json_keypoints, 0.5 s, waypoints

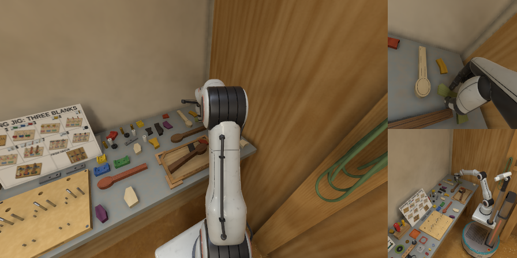R 713 -319 49, 2 -1 -100, 83 -56 2, 9, tips 22 45 176, 22 88 177, 9 64 89, -14 60 80, -31 59 73. Base. Camera 16 114 672, 66 -36 -66, -48 -88 0
{"arm": {"points": [710.6, -318.1, 169.2, 701.0, -311.2, 48.9, 725.4, -327.7, 49.6], "thumb": [21.7, 45.3, 175.9], "index": [22.4, 87.8, 177.2], "middle": [9.3, 64.3, 89.1], "ring": [-14.3, 60.1, 79.9], "little": [-30.9, 59.1, 72.7]}, "base": [0.0, 0.0, 0.000]}

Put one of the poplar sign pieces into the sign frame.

{"arm": {"points": [590.6, -243.9, 195.8, 587.1, -237.6, 75.6, 596.9, -255.0, 76.1], "thumb": [22.6, 52.3, 174.3], "index": [23.1, 81.4, 175.5], "middle": [9.3, 63.7, 89.4], "ring": [-14.7, 60.6, 79.3], "little": [-30.2, 58.8, 73.3]}, "base": [0.0, -0.1, 0.000]}
